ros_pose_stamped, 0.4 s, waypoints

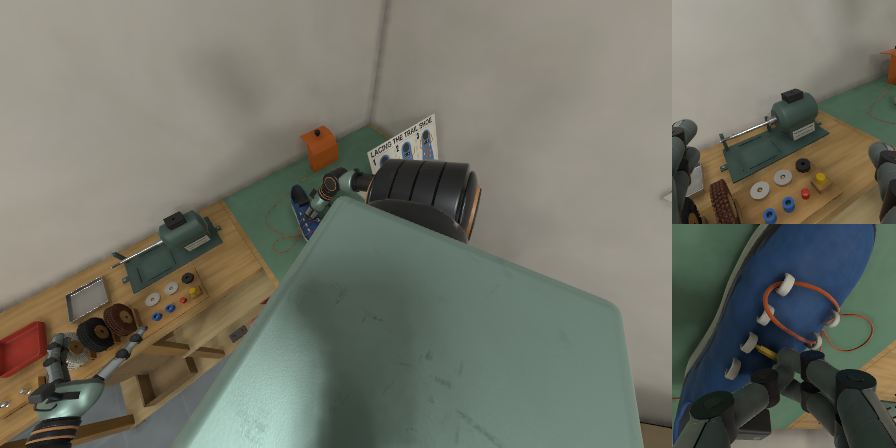R 424 -479 904, 44 19 -88, -13 98 15, 0, tips 0 -1 145, 12 3 147, -12 2 145. L 588 133 1075, 62 -76 -19, -78 -59 -20, 126, tips 0 75 145, 12 -74 147, -12 -74 147. Base. Head -62 57. Camera 85 -63 1649, 25 -48 -84, -89 -46 0
right_pose: {position: {x: 0.4237, y: -0.4789, z: 0.9041}, orientation: {x: -0.046, y: 0.968, z: 0.086, w: 0.230}}
right_gripper: {position: 0.0000}
right_thumb: {thumb_x: 0.0000, thumb_y: -0.0008, thumb_z: 0.1451}
right_index: {index_x: 0.0115, index_y: 0.0032, index_z: 0.1472}
right_middle: {middle_x: -0.0115, middle_y: 0.0017, middle_z: 0.1454}
left_pose: {position: {x: 0.5883, y: 0.1332, z: 1.0752}, orientation: {x: 0.658, y: -0.403, z: 0.599, w: 0.212}}
left_gripper: {position: 0.1261}
left_thumb: {thumb_x: 0.0000, thumb_y: 0.0752, thumb_z: 0.1454}
left_index: {index_x: 0.0115, index_y: -0.0741, index_z: 0.1465}
left_middle: {middle_x: -0.0115, middle_y: -0.0741, middle_z: 0.1465}
base: {forward: 0.0000, left: 0.0000, turn_left: 0.000}
head: {pan: -1.089, tilt: 0.998}

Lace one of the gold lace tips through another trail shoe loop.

right_pose: {position: {x: 0.4178, y: -0.4919, z: 0.8997}, orientation: {x: -0.046, y: 0.968, z: 0.086, w: 0.229}}
right_thumb: {thumb_x: 0.0000, thumb_y: 0.0191, thumb_z: 0.1331}
right_index: {index_x: 0.0115, index_y: -0.0148, index_z: 0.1372}
right_middle: {middle_x: -0.0115, middle_y: -0.0117, middle_z: 0.1379}
left_pose: {position: {x: 0.5884, y: 0.1333, z: 1.0750}, orientation: {x: 0.658, y: -0.403, z: 0.599, w: 0.212}}
base: {forward: -0.0001, left: -0.0001, turn_left: 0.000}
head: {pan: -1.087, tilt: 0.999}
